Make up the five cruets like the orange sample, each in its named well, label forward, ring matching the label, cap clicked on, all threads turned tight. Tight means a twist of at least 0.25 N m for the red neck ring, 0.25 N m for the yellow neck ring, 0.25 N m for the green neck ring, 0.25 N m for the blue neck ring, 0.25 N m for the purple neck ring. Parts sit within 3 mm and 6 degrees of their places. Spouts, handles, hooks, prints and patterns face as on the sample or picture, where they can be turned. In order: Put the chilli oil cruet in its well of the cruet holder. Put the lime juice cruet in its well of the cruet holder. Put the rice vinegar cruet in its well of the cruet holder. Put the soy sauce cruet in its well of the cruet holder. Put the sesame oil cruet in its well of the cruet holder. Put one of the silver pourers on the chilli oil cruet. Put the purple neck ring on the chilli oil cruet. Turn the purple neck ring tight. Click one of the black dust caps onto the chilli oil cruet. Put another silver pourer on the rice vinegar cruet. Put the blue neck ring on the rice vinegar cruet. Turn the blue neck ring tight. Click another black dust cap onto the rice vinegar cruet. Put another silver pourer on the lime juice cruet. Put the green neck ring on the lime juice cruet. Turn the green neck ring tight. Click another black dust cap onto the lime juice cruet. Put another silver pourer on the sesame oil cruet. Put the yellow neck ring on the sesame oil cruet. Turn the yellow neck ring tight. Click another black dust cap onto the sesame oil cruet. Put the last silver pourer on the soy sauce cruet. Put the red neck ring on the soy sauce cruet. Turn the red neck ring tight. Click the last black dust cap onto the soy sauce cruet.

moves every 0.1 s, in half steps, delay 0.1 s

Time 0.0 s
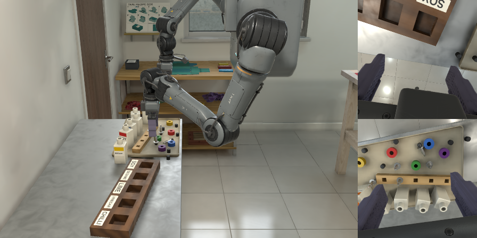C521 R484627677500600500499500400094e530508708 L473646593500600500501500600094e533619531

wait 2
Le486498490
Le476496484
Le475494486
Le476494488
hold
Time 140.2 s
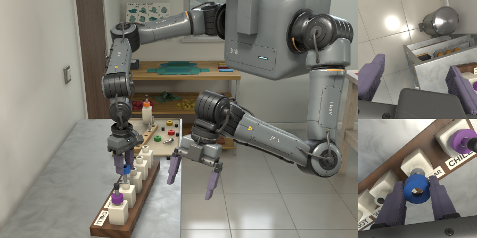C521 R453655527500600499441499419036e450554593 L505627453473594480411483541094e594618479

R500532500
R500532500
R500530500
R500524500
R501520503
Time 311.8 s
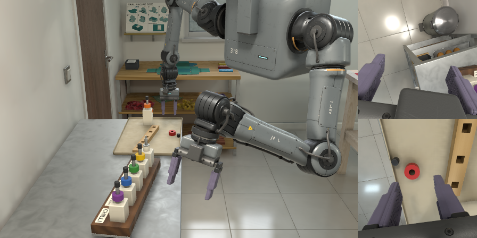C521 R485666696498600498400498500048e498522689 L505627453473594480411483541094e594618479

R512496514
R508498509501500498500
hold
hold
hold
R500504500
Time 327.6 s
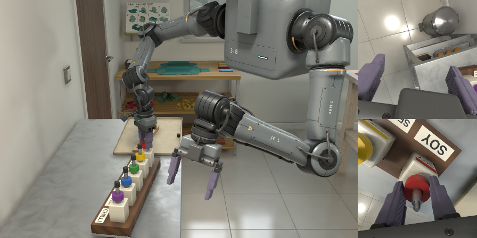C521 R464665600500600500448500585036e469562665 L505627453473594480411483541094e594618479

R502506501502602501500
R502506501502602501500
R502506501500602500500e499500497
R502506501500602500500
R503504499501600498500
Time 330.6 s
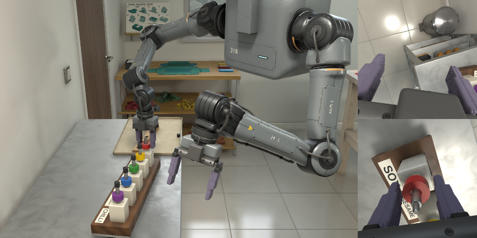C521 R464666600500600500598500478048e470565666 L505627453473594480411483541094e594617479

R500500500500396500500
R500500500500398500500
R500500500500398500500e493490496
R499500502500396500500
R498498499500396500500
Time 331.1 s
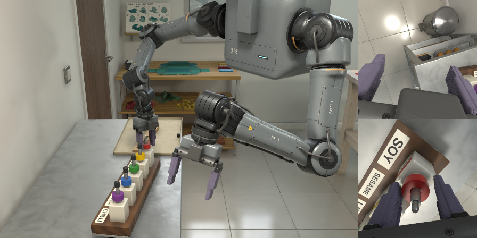C521 R464666599500600500571500570048e469563665 L505627452473594480411483541094e594617479

R500500500500398500500
R500500500500396500500
R499500502500396500500
R500500500500398500500
R500500500500398500500
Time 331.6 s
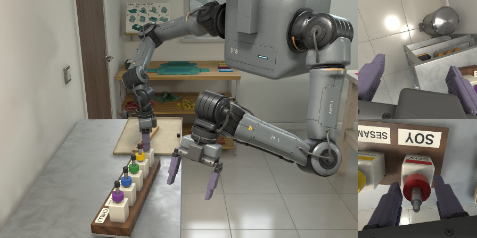C521 R464666600500600500480500598048e469562665 L505627453473594480411483541094e594617479

R500500500500396500500
R500500500500396500500
R500500500500396500500
R502500501500396500500
R500500500500396500500
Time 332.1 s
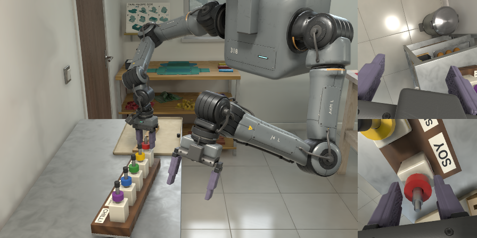C521 R464666600500600500407500536048e468562665 L505627453473594480411483541094e594617479

R500500500500400500500
R500500500500412500500
R500500500500430500500e494492498
R500500500500460500500
hold
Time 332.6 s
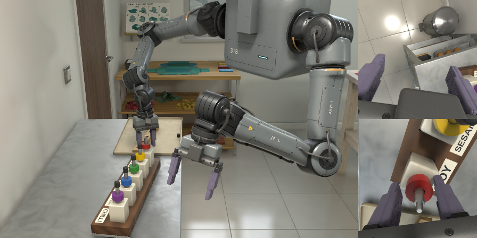C521 R464666600500600500409500458048e468561664 L505627453473594480411483541094e594618479

hold
R500500500500500500460
R500500500500500500460
R500500500500500500460
R500500500500500500460
R500500500500500500490
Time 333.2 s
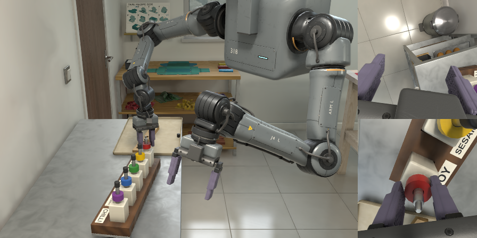C521 R464666600500600500410500455037e467561664 L505627452473594480411483541094e594618479

R500500500500500500490
R500500500500500500490
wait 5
R500504500500518500500
R500506500500538500500
R500506500500566500500
R502506501499592502500
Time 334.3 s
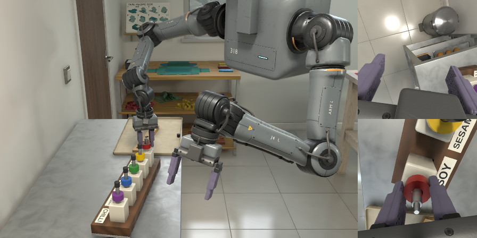C521 R464666600500600501403501475036e467561664 L505627453473594480411483541094e594618479

R502506501499602502500
R502506501499604502500
R502506501499606502500
R502506501500606500500
R502506501500604500500
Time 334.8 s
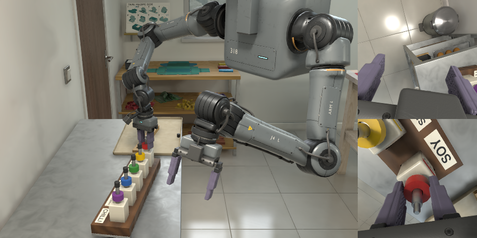C521 R464666599500600500425500566036e468562665 L505627453473594480411483541094e594618479

R502506501500604500500
R502504501500606500500
R502504501502606501500
R502504501502604501500e499502497
R502504501500606500500
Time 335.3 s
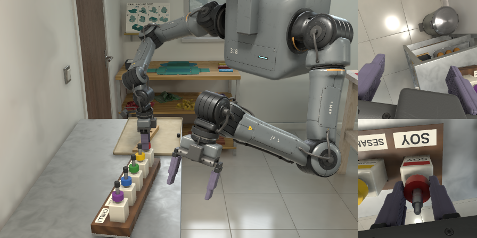C521 R464666599500600500515500599036e469563665 L505627453473594480411483541094e594618479

R502504501500606500500
R502504501500606500500
R502504501501604498500
R502504501501604498500
R504504499500606500500
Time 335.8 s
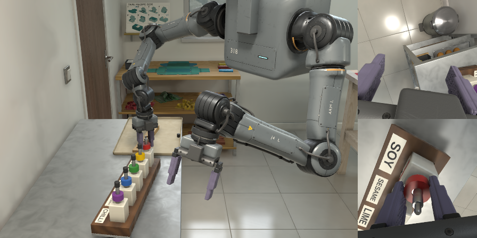C521 R463666600500600500591500541036e470564666 L505627453473594480411483541094e594618479

R504504499501606498500
R502502501501606498500
R503502499501604498500e499502497
R503502499501604498500
R502502501499602497500
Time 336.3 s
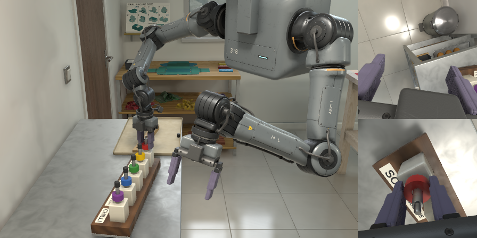C521 R464666600499600500583501445036e470565666 L505627453473594480411483541094e594617479

R502502501498588499500
R503502499500570500512
R503502499501540498500
R502502501499514497500
hold
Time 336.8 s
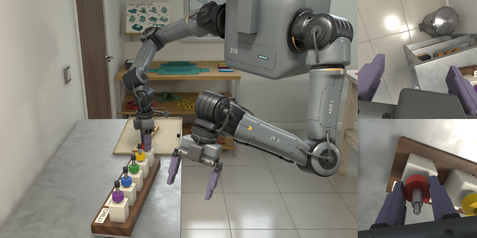C521 R464667600500600500535501406039e471566666 L505627453473594480411483541094e594617479

hold
hold
R498498499500496500500
R500498500500484500500
R501498498500464500500
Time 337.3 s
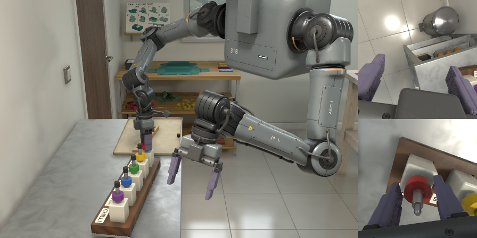C521 R464667600500600500537500407048e471566666 L505627453473594480411483541094e594617479

R500500500500434500500
R500500500500410500500
R500500500500400500500
R500500500500398500500e494492498
R500500500500396500500
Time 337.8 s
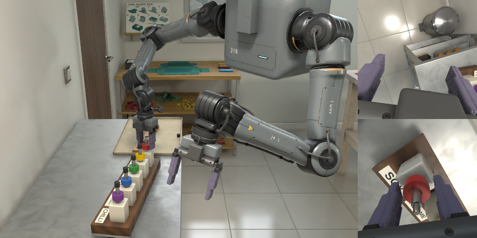C521 R464667600500600500590500457048e470566666 L505627453473594480411483541094e594617479

R498500499500396500500
R500500500500398500500
R500500500500398500500
R500500500500398500500
R500500500500398500500
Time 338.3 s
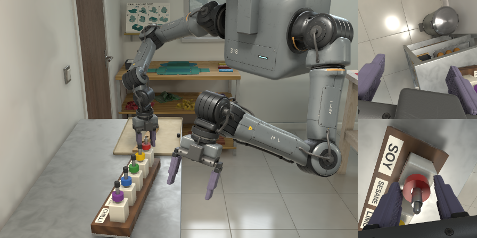C521 R464667600500600500585500553048e470564665 L505627453473594480411483541094e594617479

R500500500500396500500
R500500500500396500500
R500500500500398500500
R500500500500398500500e494490498
R500500500500396500500
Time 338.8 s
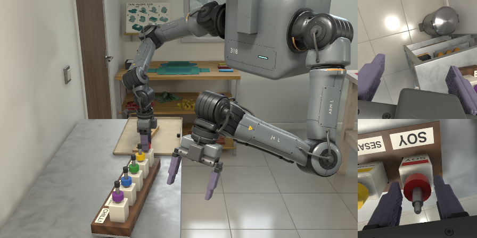C521 R464667600500600500503500600048e469564665 L505627453473594480411483541094e594617479

R500500500500396500500
R502500501500398500500
R500500500500398500500
R497500501500396500500
R500500500500396500500
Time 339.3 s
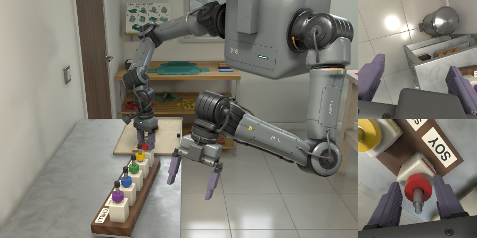C521 R464667599500600500417499557048e468562665 L505627453473594480411483541094e594617479

R500500500500396500500
R500500500501400498500
R500500500501412498500
R500500500500430500500
R500500500500462500500
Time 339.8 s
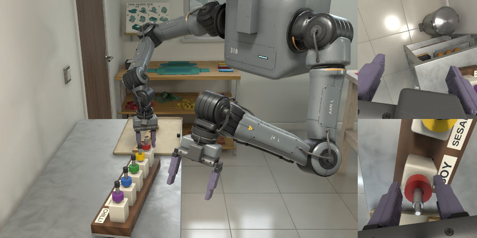C521 R464667600500600500405500469048e468562664 L505627453473594480411483541094e594617479

R500500500500488500500
hold
R500500500500500500460
R500500500500500500460
R500500500500500500460
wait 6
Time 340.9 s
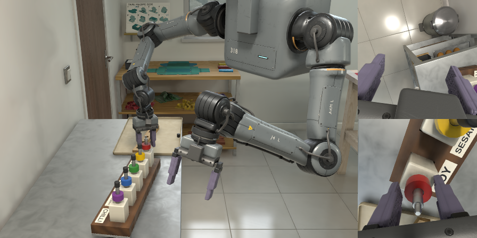C521 R464667600500600500409500459048e468562664 L505627453473594480411483541094e594617479

R500500500500500500463
hold
hold
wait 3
R500502500500516500500
R500506500500538500500
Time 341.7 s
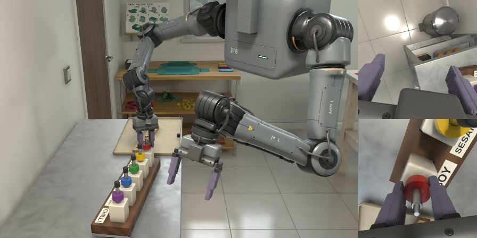C521 R464667600500600500408500460036e468562664 L505627453473594480411483541094e594617479

R502506501500566500500
R502506501499590502500e499498502
R502506501499602502500
R502506501500604500500
R504506501500604500500
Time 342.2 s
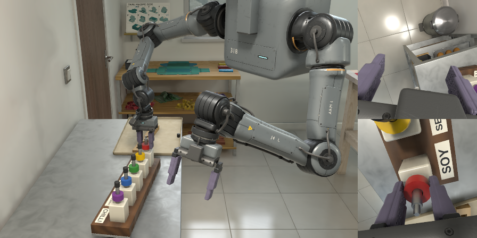C521 R463667599500600500406500533036e468562664 L505627453473594480411483541094e594618479

R504504501500608500500
R504504501500608500500
R503504499500610500500
R502502501500610500500
R500502500500608500500
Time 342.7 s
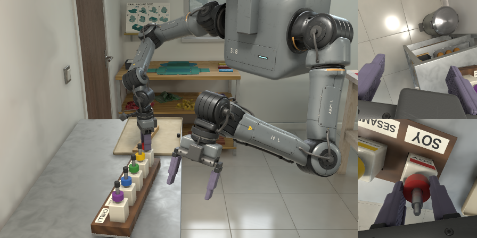C521 R464667600500600500476500597036e469563665 L505627453473594480411483541094e594617479

R500502500500608500500
R500502500500608500500
R502500501500608500500e498496499
R499500502500606500500
R499500504500606500500
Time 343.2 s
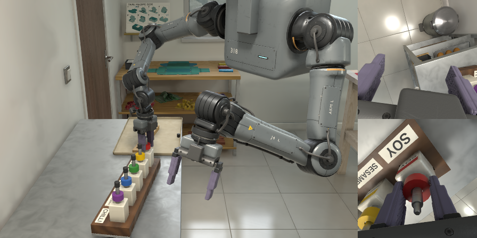C521 R464667599500600500569500573036e469564665 L505627452473594480411483541094e594617479

R501500504500608500500
R501502503500608500500
R502502501501606498500
R502502501501608498500
R502500501500608500500
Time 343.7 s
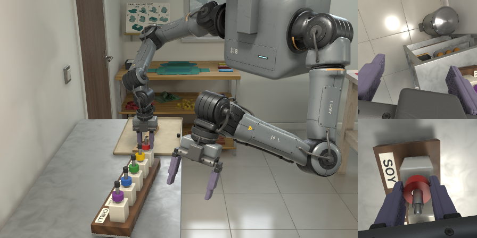C521 R464667600500600500599500483037e470565666 L505627453473594480411483541094e594617479

R503500499500608500500
R501500498500604500500
R501500498500592500500
R502500501500574500500
R500500500500546500500
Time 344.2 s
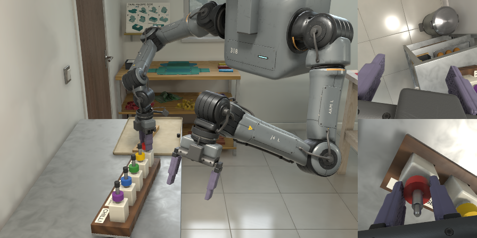C521 R464667600500600500547500412037e471566666 L505627453473594480411483541094e594617479

hold
hold
R500500500500518500500
R500500500500532500500
R500500500500528500500
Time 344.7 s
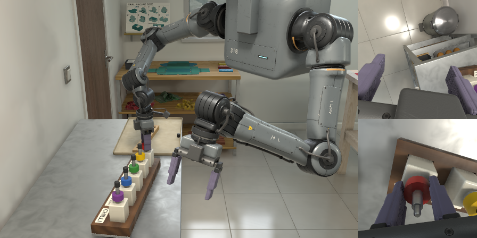C521 R464667600500600500527500404036e471567666 L505627453473594480411483541094e594617479

R500500500500518500500
R500500500500512500500
hold
hold
R498500499500506500516
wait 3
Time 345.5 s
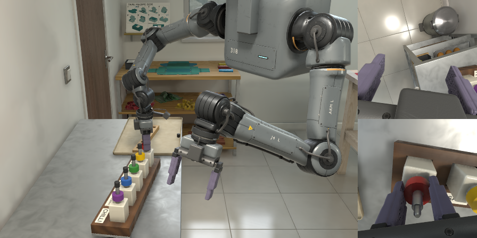C521 R464667600500600500519500402035e471567666 L505627453473594480411483541094e594617479

hold
hold
R502502501500494500500
R502500501500478500500
R500500500500462500500
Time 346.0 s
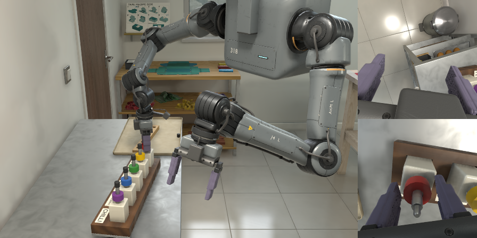C521 R464667600500600500522500402051e471567666 L505627453473594480411483541094e594617479

R500500500500452500500e494492498
R500500500500450500500
R500500500500456500500
R502500501500470500500
hold
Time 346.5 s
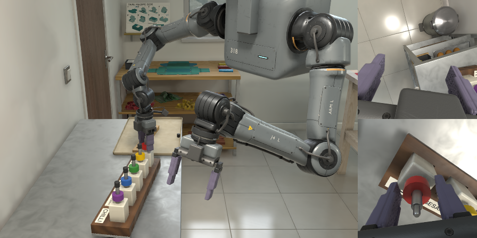C521 R464667599500600500559500420051e470566666 L505627453473594480411483541094e594617479

hold
hold
R503480505500502500500
R509460513500504500500
R523460534500510500500
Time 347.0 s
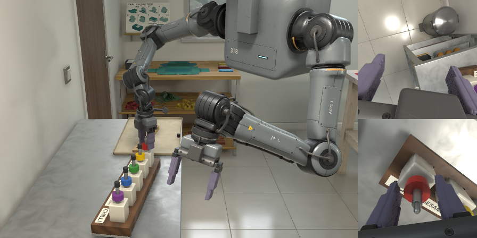C521 R465664600500600500561500421051e470565666 L505627452473594480411483541094e594617479

R541472557500514500500
R555492573500516500500
R559506581500518500482
R558514583500520500500
R557518585498520499500
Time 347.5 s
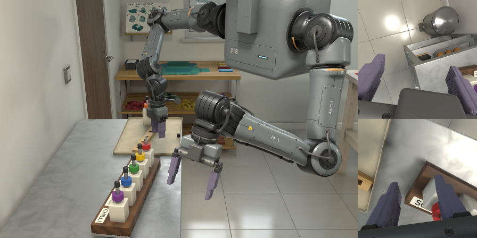C521 R477661618500600500548501412051e478549678 L505627453473594480411483541094e594617479

R552522587498520499500
R546522589500520500500
R538520593500522500500
R531520595500522500500
R524522598500522500500
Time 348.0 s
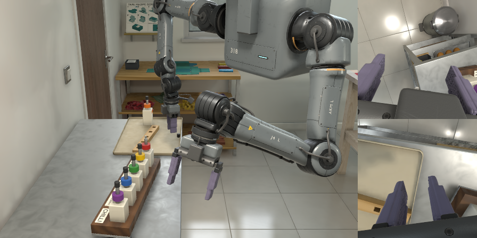C521 R490666644500600500530500404033e484532683 L505627452473594480411483541094e594617479

R520522598500522500500
R511520600500520500500
R505522600500520500500
R502526601499520502500
R503532597499518502500
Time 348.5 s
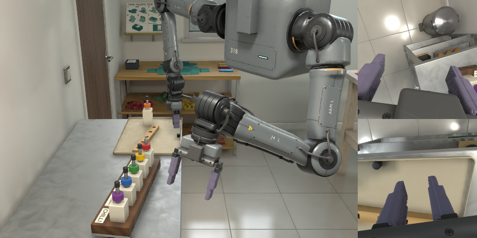C521 R494673672500600500510500400033e485528683 L505627453473594480411483541094e594617479

R503544585500516500500
R501554570500516500500
R501552544500512500500
R502542521
R500524506500502500500
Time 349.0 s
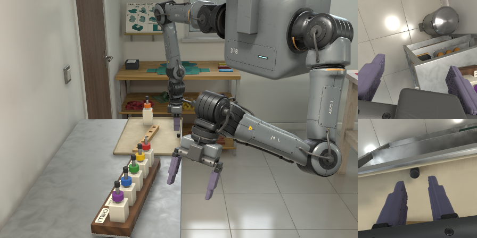C521 R494685691500600500496500400033e485540684 L505627453473594480411483541094e594617479

hold
R500500500
hold
R501502498
R500512500
R499524502
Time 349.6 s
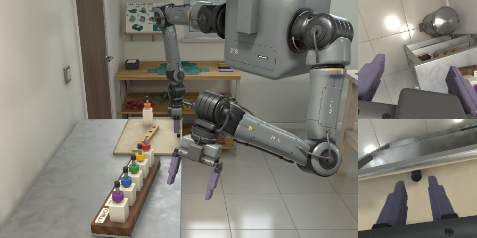C521 R495688691500600500496500400033e485543684 L505627453473594480411483541094e594617479

R502534501
R503536499
R501522498
hold
R499500502
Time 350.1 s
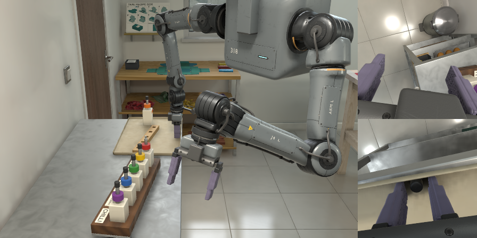C521 R495695691500600499496499400033e485551683 L505627452473594480411483541094e594617479

R499500502502500501467
R500500500
R498500499500500500500
R500500500
hold
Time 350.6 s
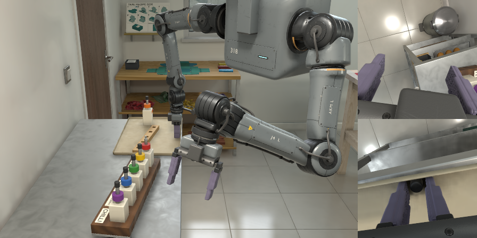C521 R494695691500600500496500400019e485551683 L505627452473594480411483541094e594617479

hold
hold
hold
R500484500
R499466497
R493456487500494500500
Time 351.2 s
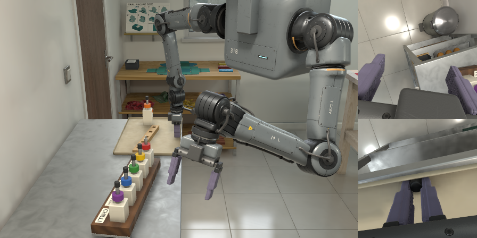C521 R495694691500600500496500400016e485549683 L505627452473594480411483541094e594617479

R489456469500486500500
R482458444500476500500
R475460425500470500500
R471462418498468499500
R472464420498466499500e506472502
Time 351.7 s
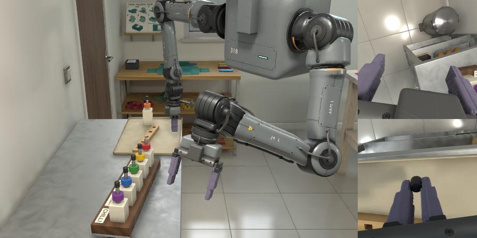C521 R491682679500600500512501401016e484537684 L505627453473594480411483541094e594617479

R474468423500466500500e506482502
R473470425500466500500e504488501
R474470427501466498500
R474470427500466500500
R476470428500466500500
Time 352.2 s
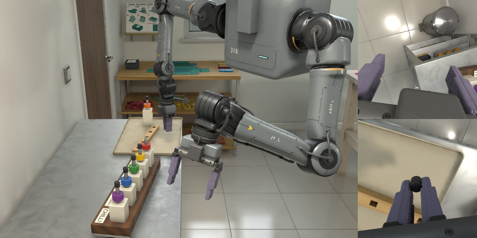C521 R483672658500600500544500410016e485531684 L505627453473594480411483541094e594617479

R476470430500466500500
R476470430500466500500
R476470430500468500500
R476470430500468500500
R474470427500466500500
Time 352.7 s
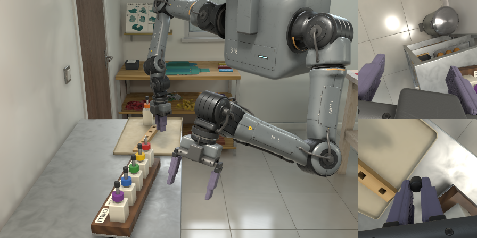C521 R477664638500600500571500429016e484533683 L505627453473594480411483541094e594617479

R475470425501466498500
R476470423501466498500
R474468423500466500500
R472468420500466500500
R471468418500468500500
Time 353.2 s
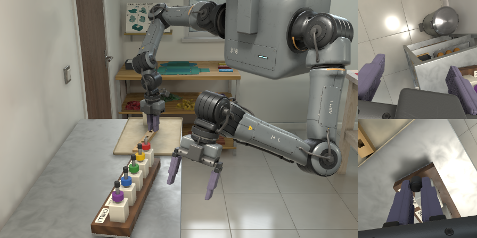C521 R470655617500600500590500456016e478545679 L505627453473594480411483541094e594617479

R472472420500472500500
R479486439502480501500
R487502460502488501500
R494504479
R498502493
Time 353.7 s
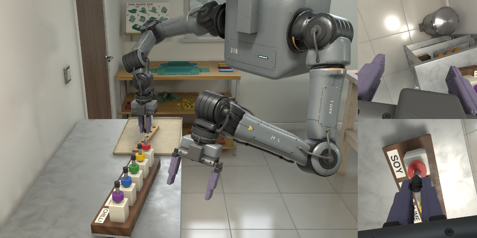C521 R463650598500600500598500478016e470560667 L505627452473594480411483541094e594617479

hold
hold
R502508501
R502514501
R500518500
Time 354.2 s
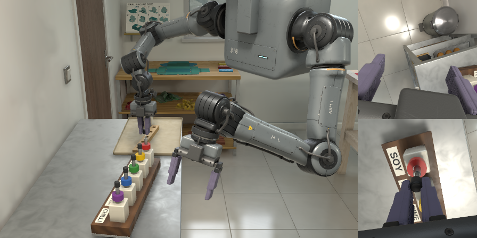C521 R463651598500600500598500478016e469561667 L505627453473594480411483541094e594617479

R500520500
R500520500
R500518500
R502516501
R502520501
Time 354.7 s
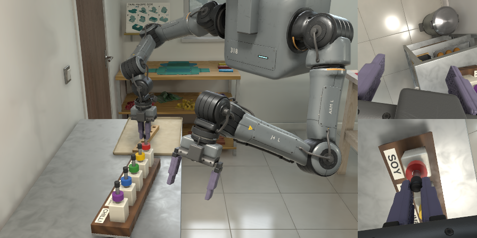C521 R463655598500600500598500478016e470563666 L505627453473594480411483541094e594617479

R504528501
R504532501
hold
hold
R502510501
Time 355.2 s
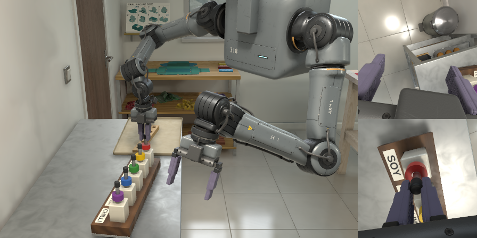C521 R463657598500600501598500478016e470564666 L504627453473594480411483541094e594617480

R502500501
R500490500
R498484499
R497486501
hold
